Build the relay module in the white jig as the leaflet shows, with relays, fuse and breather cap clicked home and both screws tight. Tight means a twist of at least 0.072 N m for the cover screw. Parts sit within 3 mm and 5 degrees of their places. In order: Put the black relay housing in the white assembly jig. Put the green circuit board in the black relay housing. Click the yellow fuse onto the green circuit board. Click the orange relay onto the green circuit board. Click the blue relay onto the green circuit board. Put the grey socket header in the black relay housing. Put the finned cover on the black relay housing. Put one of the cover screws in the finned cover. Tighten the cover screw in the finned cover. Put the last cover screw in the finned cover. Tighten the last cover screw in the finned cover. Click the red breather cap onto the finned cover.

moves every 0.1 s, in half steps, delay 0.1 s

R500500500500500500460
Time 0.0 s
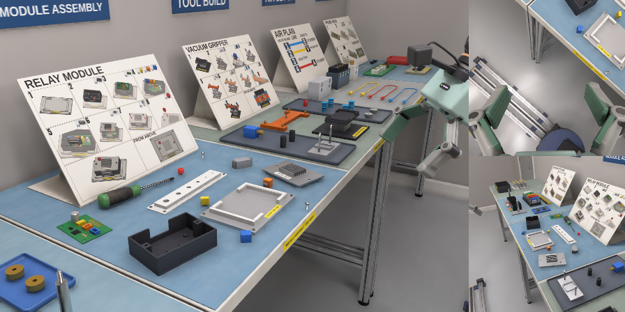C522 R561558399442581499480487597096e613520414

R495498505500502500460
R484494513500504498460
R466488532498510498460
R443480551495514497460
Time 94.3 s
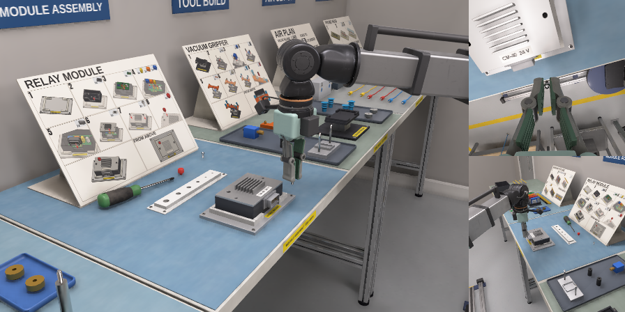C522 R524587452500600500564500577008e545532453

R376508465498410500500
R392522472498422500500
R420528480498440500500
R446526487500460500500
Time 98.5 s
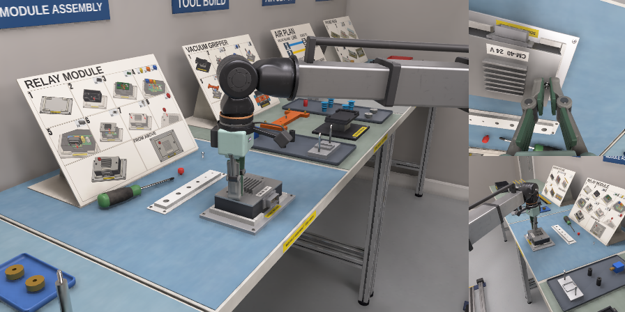C522 R500594445499600500461500408008e525539448

R498504502502666500500
R500504502500666500500
R500504502502666500500
R500504502502666500500
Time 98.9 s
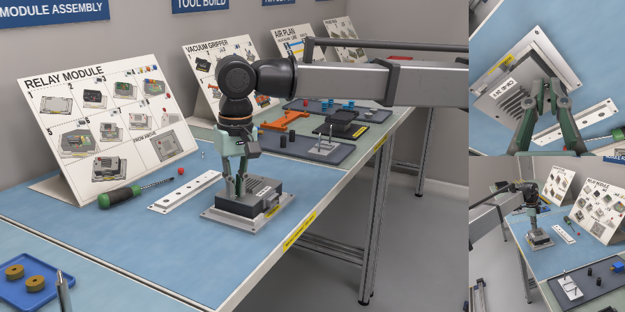C522 R499594445500600501404500473008e524539447

R500504502502666500500
R500504502502666500500
R500504502502666500500
R502504502500658500500
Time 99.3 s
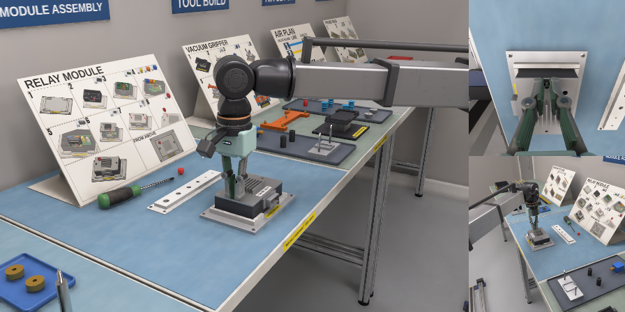C522 R499594445501600501419500558008e523539447

R502504502500616500500
R502504502500568500500
hold
hold
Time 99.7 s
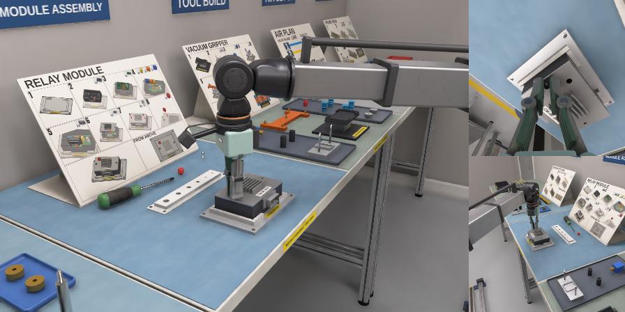C522 R499595445501600500466500594008e523539448

hold
hold
R502504500500494498514
R502504500500478498509
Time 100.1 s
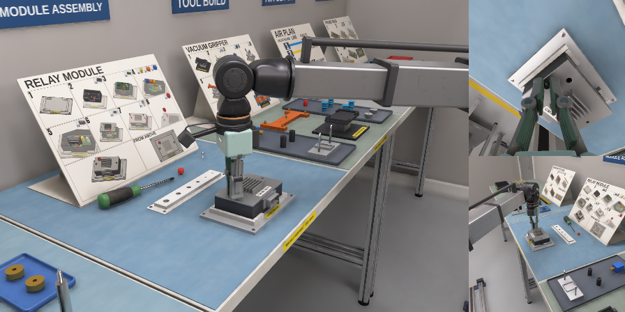C522 R499595445501600500468500595008e523539448

R504504501500438500500
R502502502500394500500
R502500502500360500500
R500498500502344500500
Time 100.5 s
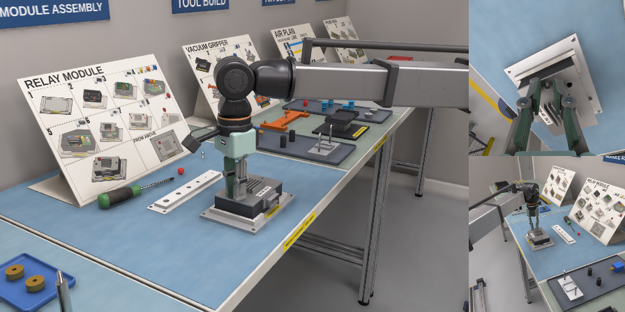C522 R499595445501600500437500578017e523540448

R500500500500338500500
R500500500500336500500
R500500500500336500500
R500500500500336500500
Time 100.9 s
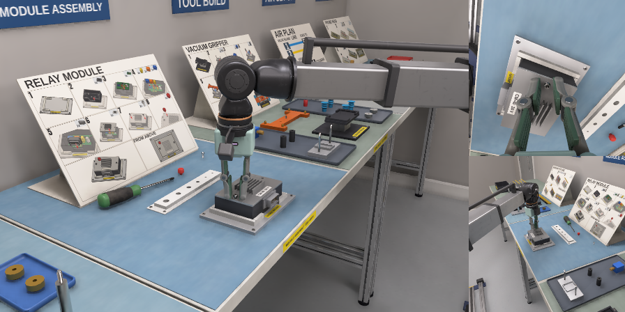C522 R499595445500600501401500490017e524540448

R500500500500336500500
R500500500500336500500
R498500500500336500500
R500500500500334500500
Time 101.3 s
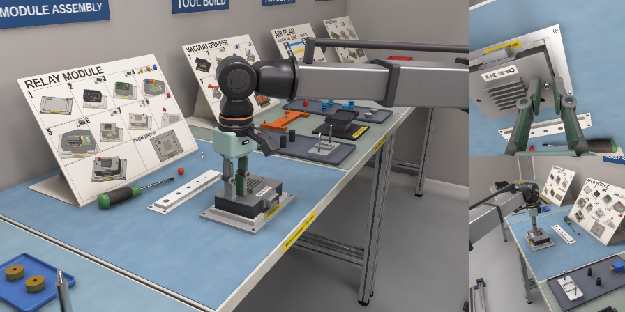C522 R499595445499600501436500423017e524540448

R500500500500334500500
R500500500500336500500
R500500500500336500500
R500500500500336500500
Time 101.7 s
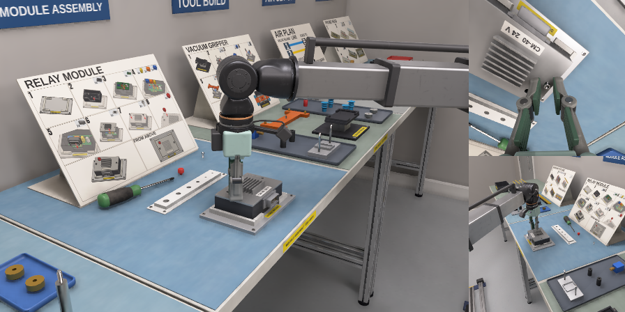C522 R499595445499600500531500405017e525540448

R500500500500334500500
R500500500500334500500
R500500500500336500500
R500500502500336500500
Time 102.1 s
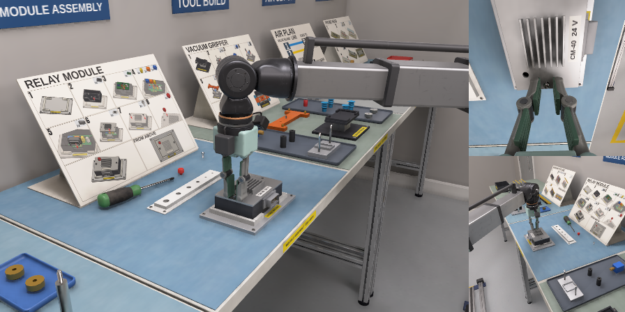C522 R499595445499600499594500466017e524540449

R500500502500336500500
R500500502500336500500
R500500500500336500500
R500500500500336500500
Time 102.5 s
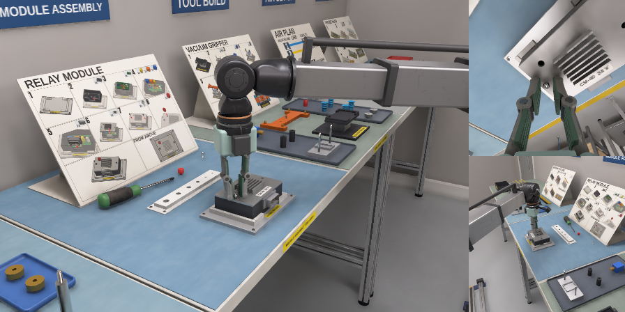C522 R499595445501600499591500542017e524540449

R500500500500334500500
R500500500500342500500
R500500500500384500500
hold
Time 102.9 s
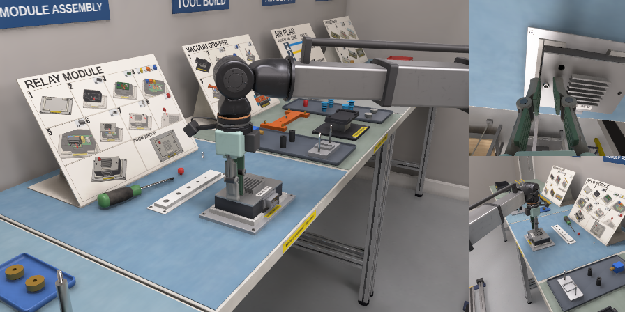C522 R499595445501600500519500598017e523540448

R500500500500472500500
hold
hold
hold
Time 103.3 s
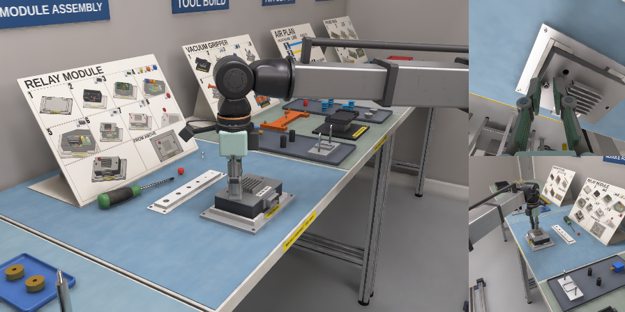C522 R499595445501600500507500600017e523540448

R500500500500508500483
R500500500500522500500
R500500500500564500500
R500500500500606500500
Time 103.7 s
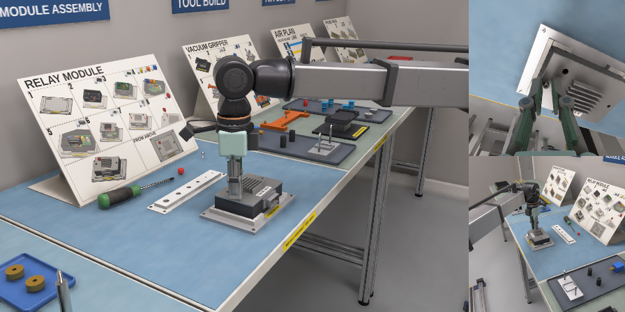C522 R499595445501600500518500598008e523540448

R500498502500640500500
R500498502500656500500
R502498502500662500500
R502500500500664500500
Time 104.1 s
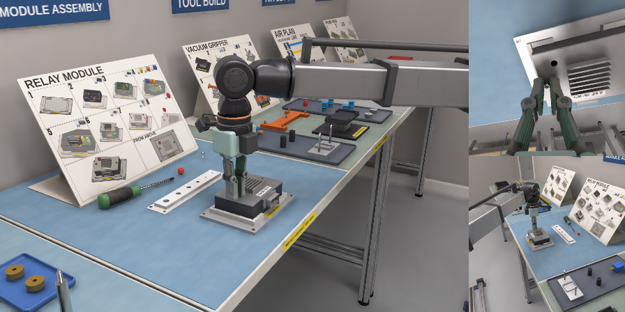C522 R499595445501600498583500556008e524540449

R502500500500664500500
R500500500500664500500
R500500500500664500500
R500500500500664498500
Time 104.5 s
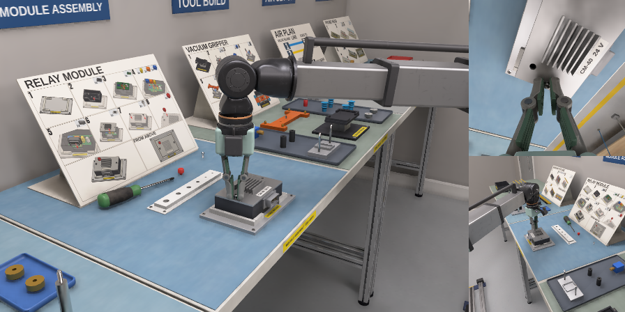C522 R499595445499600498598500482008e524540449

R500500500500664498500
R500500500500666498500
R500500500500666500500
R500498500500664500500
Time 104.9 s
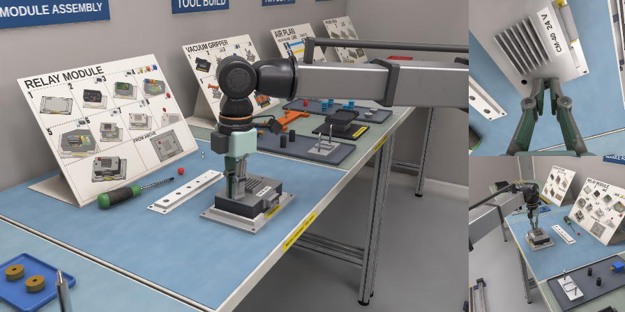C522 R499595445499600499537500407008e525540448

R500498500500664500500
R500498500500664500500
R500498500500664500500
R500500500500664500500
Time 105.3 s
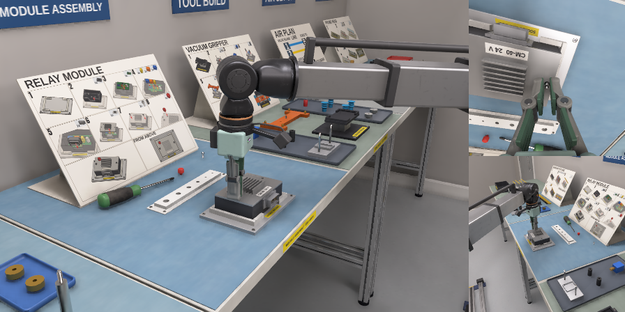C522 R499595445499600501451500413008e525540448

R498500500500666500500
R498500500500666500500
R498498500500666500500
R498498502500664500500
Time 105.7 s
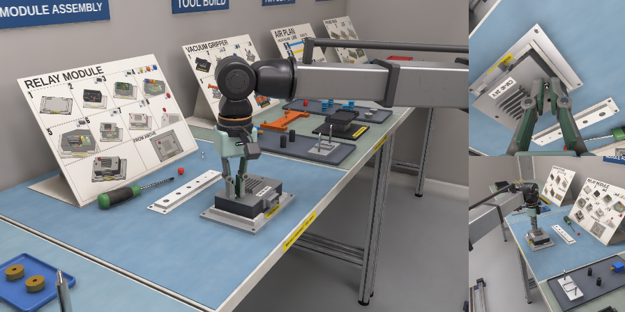C522 R499595445500600501404500474008e524540448

R500498502500664500500
R500500502500664502500
R500500502502664502500
R500500502502656500500
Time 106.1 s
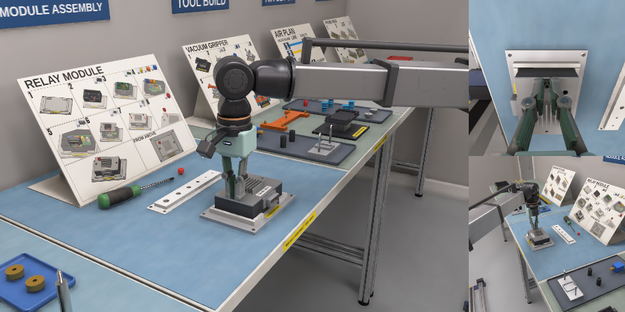C522 R499595445501600501426500567008e523540448

R500500502500616500500
R500500502500568500500
hold
hold
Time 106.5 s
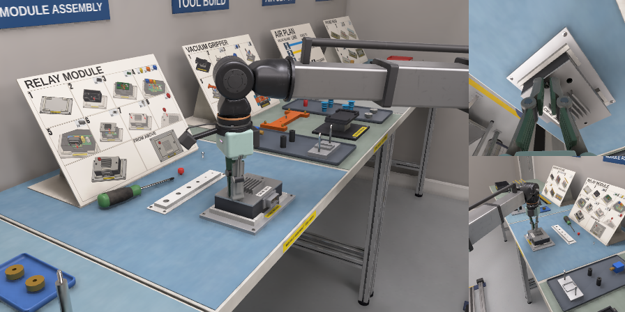C522 R499595445501600500468500595008e523540448

hold
hold
R500498502500492500514
R500498502500478500509
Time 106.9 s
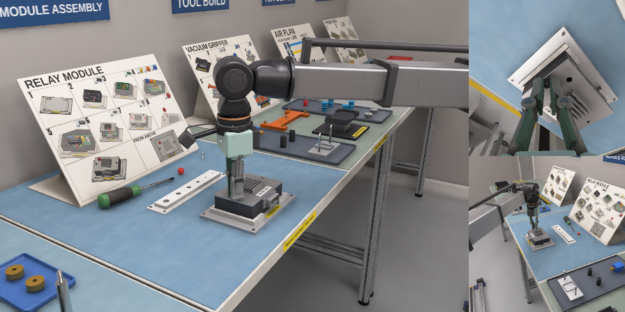C522 R499595445501600500468500595010e523540448

R500500502500436500500
R500500500500392500500
R500500498500360500500
R498500498500344500500
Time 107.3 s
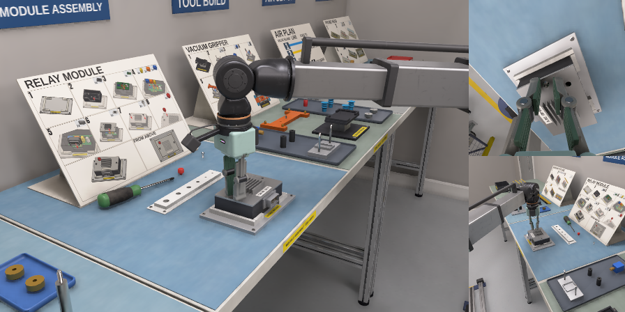C522 R499595445501600501429500571017e523540448

R500500498500338500500
R500500498500336500500
R500500500500336500500
R500500500500336500500
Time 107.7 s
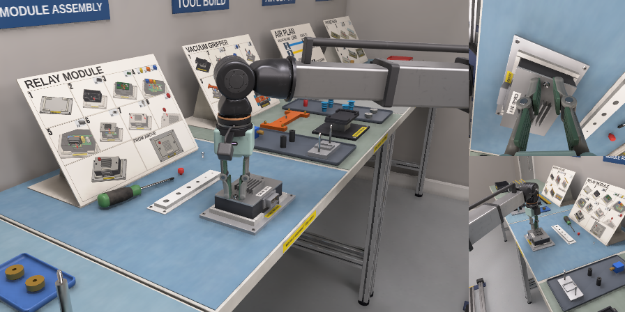C522 R499595445500600501400500490017e524540448

R500500500500336500500
R500500498500336500500
R500500498500336500500
R500500500500336500500
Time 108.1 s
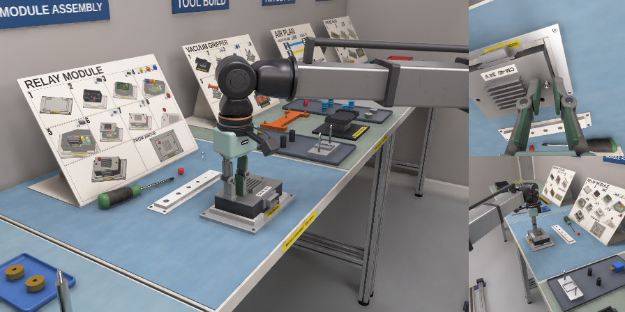C522 R499595445499600501436500423017e524540448

R502500500500334500500
R502500500500334500500
R502500500500334500500
R500500500500336500500
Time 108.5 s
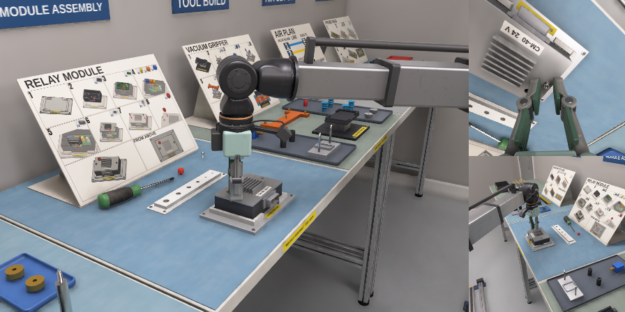C522 R499595445499600500521500402017e525540448

R500500500500336500500
R500500500500336500500
R500500502500336500500
R500500502500336500500
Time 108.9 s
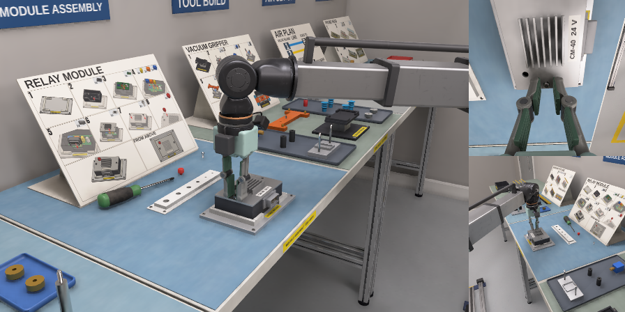C522 R499595445499600499594500465017e524540449

R500500502500336500500
R500500502500336500500
R500500502500334500500
R500500502500334500500
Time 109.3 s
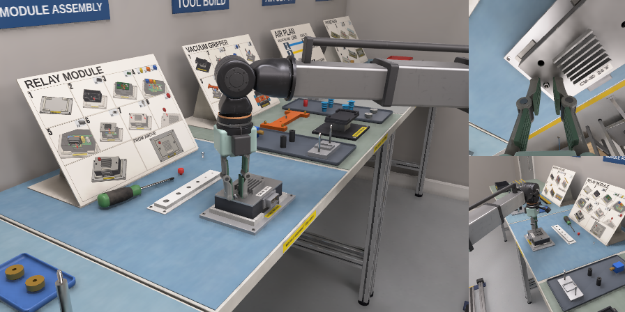C522 R499595445501600499586500551017e524540449

R500500500500334500500
R500500500500344500500
R500500500500386500500
R500500500500434500500
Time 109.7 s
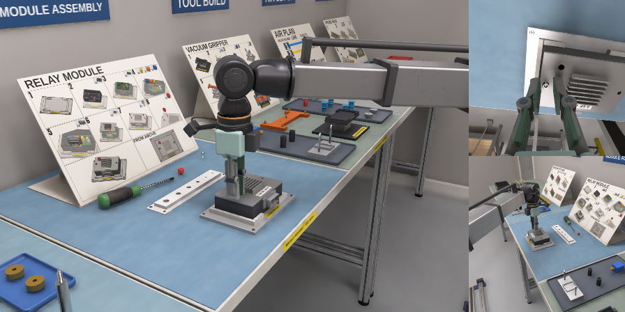C522 R499595445501600500526500596017e523540449

hold
hold
hold
hold
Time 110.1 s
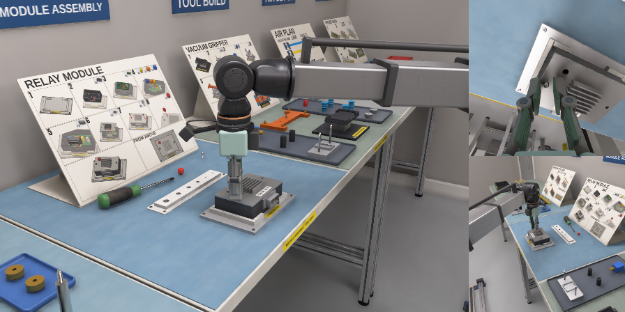C522 R499595445501600500507500600017e523540448

R500500500500508500483
R500500500500522500500
R500500500500562500500
R500500502500606500500
R500500502500640500500
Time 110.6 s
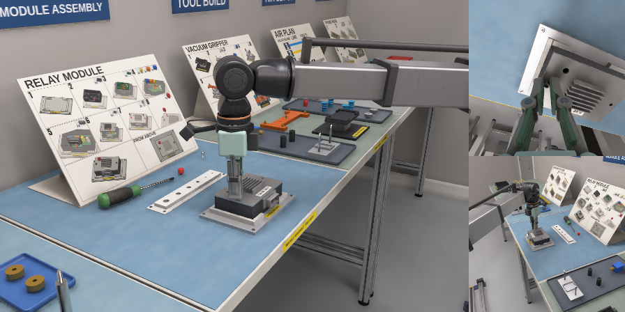C522 R499595445501600499525500597008e523540448

R500500502500656500500
R500500502500662500500
R500500502502664500500
R500500502502666500500
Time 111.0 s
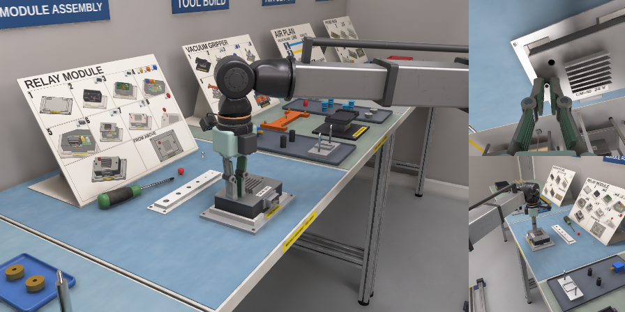C522 R499595445500600498588501547008e524540449

R500500500502666500500
R500500500500666500500
R500500500500666500500
R500500500500664500500
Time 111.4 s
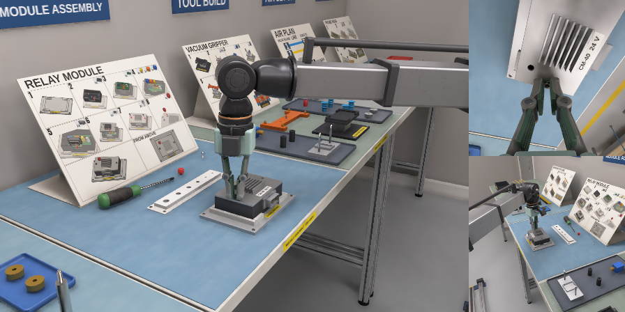C522 R499595445499600499592500460008e524540449

R500500500500664500500
R500500500500664500500
R500500500500664500500
R500500500500664500500
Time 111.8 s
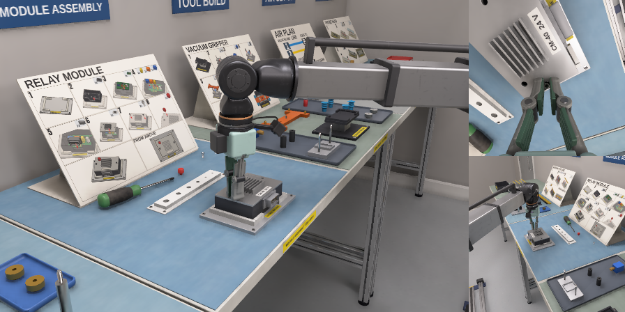C522 R499595445498600500526500403008e525540448

R500500500500664500500
R500500500500666500500
R500500500500666500500
R500500500500664500500
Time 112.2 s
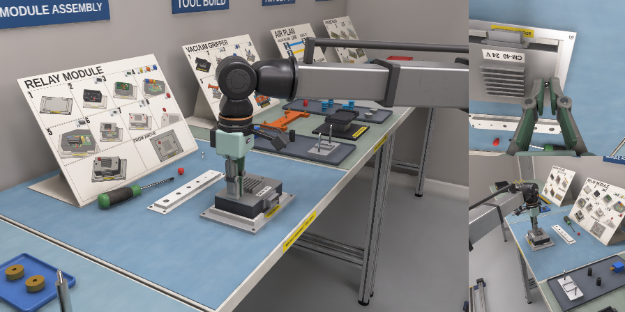C522 R499595445499600501450500413008e524540448

R500500500500664500500
R500500500500664500500
R498500500500664500500
R498500502500664502500
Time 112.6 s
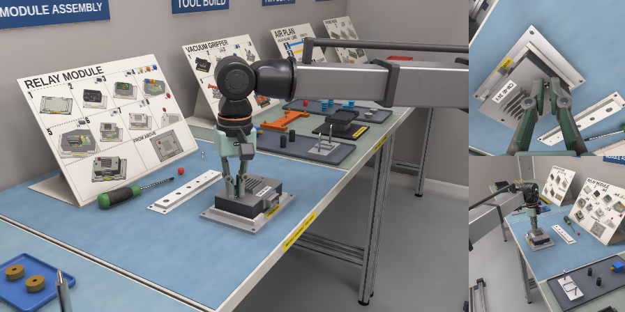C522 R499595445500600501401500484008e524540447

R500500502500666502500
R500500502500666502500
R500500502500658500500
R500500502500614500500
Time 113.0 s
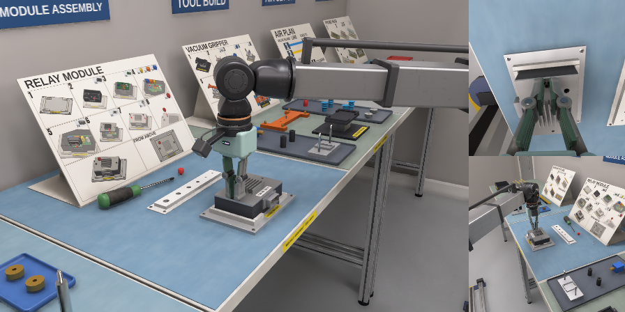C522 R499595445501600501434500575008e523540448

R500500502500566500500
hold
hold
hold
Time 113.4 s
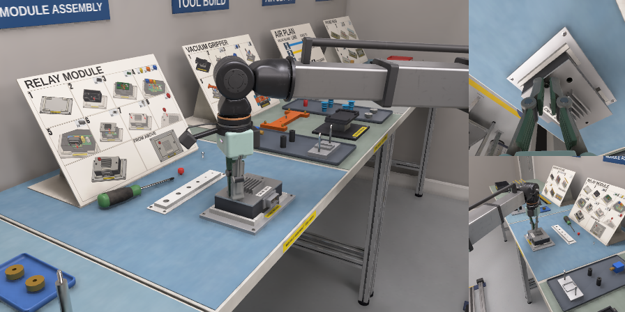C522 R499595445501600500468500595008e523540448

hold
R498500502502492500514
R498500502502478500509
R498500502500436500500
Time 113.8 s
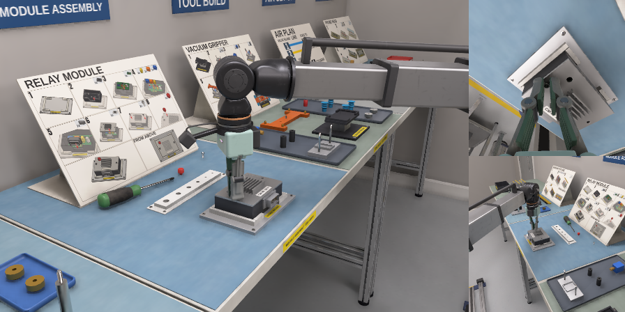C522 R499595445501600500468500595008e523540448

R498500500500394500500
R500500498500360500500
R500500498500344500500
R500500498500338500500
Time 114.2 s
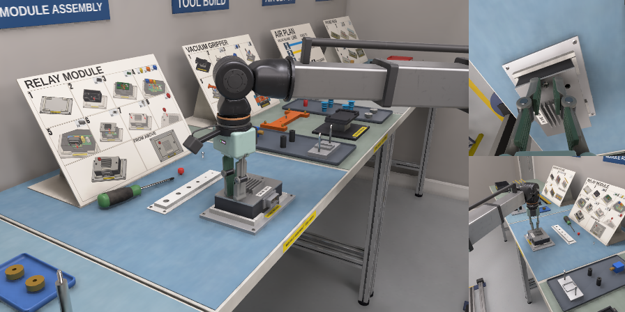C522 R499595445501600501422500563017e523540448

R500500500500336500500
R500500500500336500500
R500500500500336500500
R500500498500336500500
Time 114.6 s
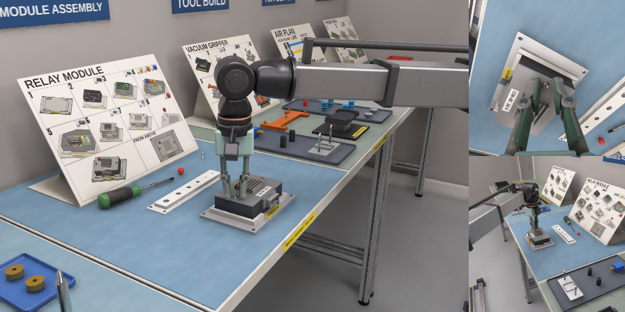C522 R499595445500600501400500490017e524540448

R500500498500336500500
R502500498500336500500
R502500500500334500500
R502500500500334500500
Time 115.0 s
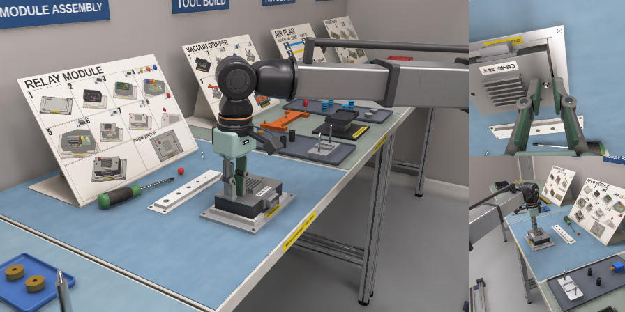C522 R499595445499600501455500411017e524540448

R502500500500336500500
R500500500500336500500
R500500500500336500500
R500500502500336500500
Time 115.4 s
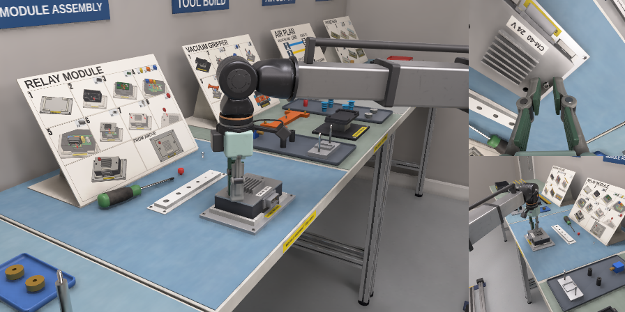C522 R499595445499600499542500409017e525540448

R502500502500336500500
R502500502500334500500
R500500502500334500500
R500500500500334500500
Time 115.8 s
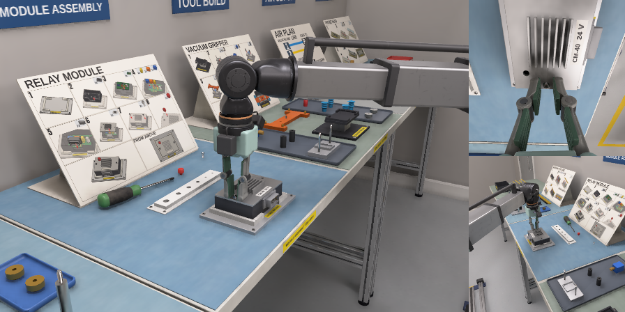C522 R499595445500600498594500465017e524540449

R498500500500336500500
R500500500500336500500
R500500502500336500500
R500500502500336500500
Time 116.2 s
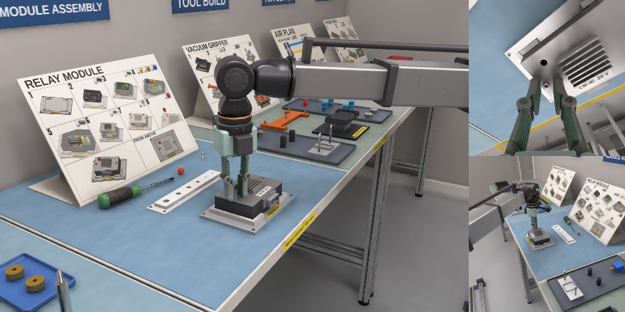C522 R499595445501600499579500561017e523540449

R498500500500344500500
R498500500500384500500
hold
hold
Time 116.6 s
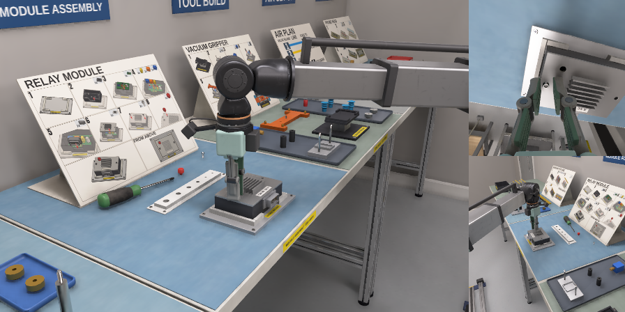C522 R499595445501600500514500599017e523540448

hold
hold
hold
R500500500500506500483
R500500500500522500500
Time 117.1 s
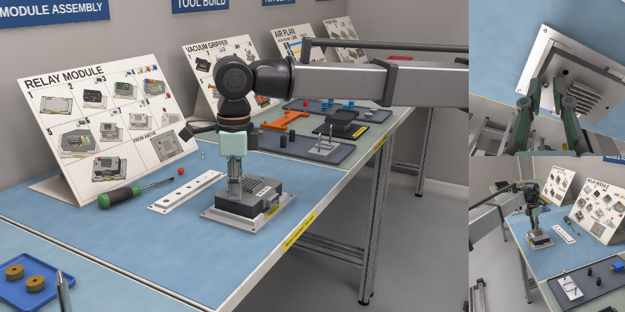C522 R499595445501600500507500600017e523540448

R502500500500562500500
R502500500500606500500
R502500502500640500500
R502500502500656500500
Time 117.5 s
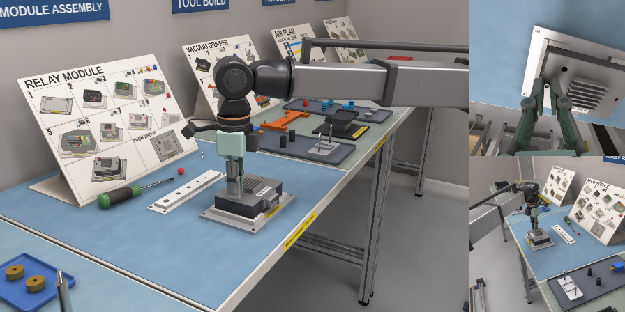C522 R499595445501600499533500594008e523540448

R502500502500662500500
R502500500500664500500
R502500500500666500500
R502500500500666500500
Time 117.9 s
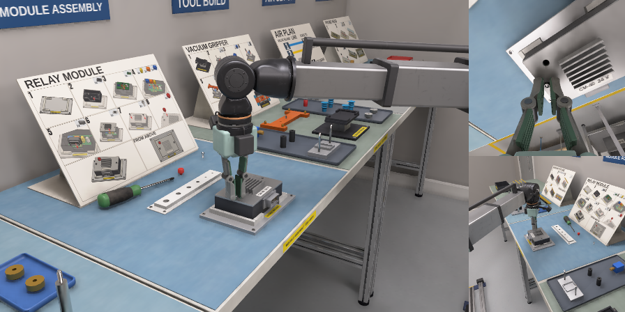C522 R499595445500600498596501526008e524540449

R500500500500666498500
R500500500500664498500
R500500500500664498500
R500500500500664500500
